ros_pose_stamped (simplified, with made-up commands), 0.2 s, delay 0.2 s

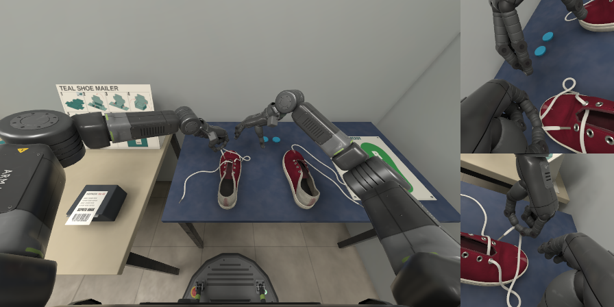R 560 -80 151, -8 4 -100, 47 88 0, 96, tips 15 -12 123, 21 106 124, 4 106 125, -13 107 122, -27 102 104. L 556 43 104, -7 -6 -100, -72 70 0, 0, tips 18 -39 107, 20 -51 108, 7 -44 68, -10 -42 60, -21 -40 55. Base. Head 0 46. Camera 102 0 601, 65 0 -76, 0 -100 0
right_pose: {position: {x: 0.5603, y: -0.0800, z: 0.1509}, orientation: {x: -0.244, y: -0.969, z: -0.009, w: 0.044}}
right_gripper: {position: 0.0960}
right_thumb: {thumb_x: 0.0152, thumb_y: -0.0124, thumb_z: 0.1230}
right_index: {index_x: 0.0209, index_y: 0.1062, index_z: 0.1240}
right_middle: {middle_x: 0.0043, middle_y: 0.1061, middle_z: 0.1250}
right_ring: {ring_x: -0.0128, ring_y: 0.1066, ring_z: 0.1219}
right_little: {little_x: -0.0274, little_y: 0.1019, little_z: 0.1035}
left_pose: {position: {x: 0.5558, y: 0.0426, z: 0.1042}, orientation: {x: 0.389, y: -0.920, z: 0.017, w: 0.043}}
left_gripper: {position: 0.0000}
left_thumb: {thumb_x: 0.0183, thumb_y: -0.0389, thumb_z: 0.1068}
left_index: {index_x: 0.0199, index_y: -0.0512, index_z: 0.1085}
left_middle: {middle_x: 0.0067, middle_y: -0.0441, middle_z: 0.0683}
left_ring: {ring_x: -0.0097, ring_y: -0.0416, ring_z: 0.0604}
left_little: {little_x: -0.0212, little_y: -0.0399, little_z: 0.0546}
base: {forward: 0.0000, left: 0.0000, turn_left: 0.000}
head: {pan: -0.001, tilt: 0.800}

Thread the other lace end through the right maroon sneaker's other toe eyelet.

right_pose: {position: {x: 0.5602, y: -0.0800, z: 0.1509}, orientation: {x: -0.244, y: -0.969, z: -0.009, w: 0.044}}
right_thumb: {thumb_x: 0.0159, thumb_y: -0.0118, thumb_z: 0.1229}
right_index: {index_x: 0.0210, index_y: 0.1061, index_z: 0.1240}
right_middle: {middle_x: 0.0039, middle_y: 0.1053, middle_z: 0.1253}
right_little: {little_x: -0.0276, little_y: 0.1039, little_z: 0.1018}
left_pose: {position: {x: 0.5514, y: 0.0390, z: 0.1008}, orientation: {x: 0.389, y: -0.920, z: 0.017, w: 0.043}}
left_thumb: {thumb_x: 0.0180, thumb_y: -0.0417, thumb_z: 0.1057}
left_index: {index_x: 0.0203, index_y: -0.0481, index_z: 0.1063}
left_middle: {middle_x: 0.0067, middle_y: -0.0441, middle_z: 0.0684}
left_ring: {ring_x: -0.0098, ring_y: -0.0417, ring_z: 0.0605}
left_little: {little_x: -0.0208, little_y: -0.0398, little_z: 0.0545}
base: {forward: -0.0001, left: 0.0001, turn_left: 0.000}
